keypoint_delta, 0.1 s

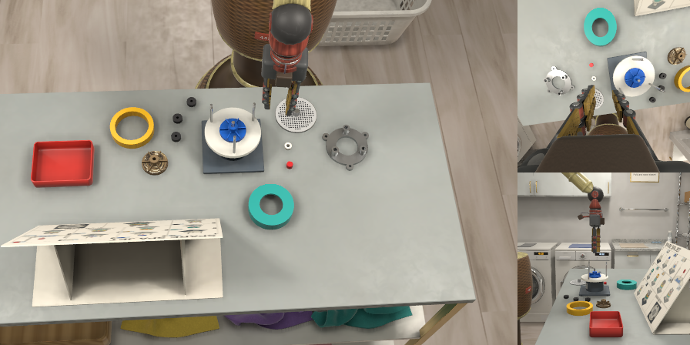R 112 1315 852, -1 100 0, -100 -1 5, 36. Base. Camera 1522, 5 89 46, 100 -5 0

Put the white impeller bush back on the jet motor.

R521548500503499500503500500 B500500500
